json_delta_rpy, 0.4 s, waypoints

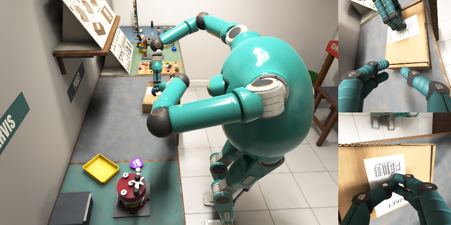R 443 -289 89, -6 46 -89, 1 89 46, 0, tips 0 -2 144, 12 5 146, -12 4 146. L 419 -135 149, 46 -56 -69, -83 0 -56, 20, tips 0 19 145, 12 -18 147, -12 -18 147. Base. Camera 302 842 838, 5 -77 -63, -100 -7 0

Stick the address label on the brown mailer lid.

{"right": {"position": {"x": 0.0, "y": -0.4, "z": -14.7}, "thumb": {"thumb_x": 0.0, "thumb_y": 3.0, "thumb_z": -1.9}, "index": {"index_x": 0.0, "index_y": -2.7, "index_z": -1.5}, "middle": {"middle_x": 0.0, "middle_y": -4.2, "middle_z": -1.5}}, "left": {"position": {"x": 23.9, "y": 56.8, "z": 3.5}, "rotation": {"roll": -0.2, "pitch": -0.4, "yaw": -0.8}, "thumb": {"thumb_x": 0.0, "thumb_y": 0.0, "thumb_z": 0.1}, "index": {"index_x": 0.0, "index_y": -0.1, "index_z": 0.0}, "middle": {"middle_x": 0.0, "middle_y": -0.3, "middle_z": 0.1}}}
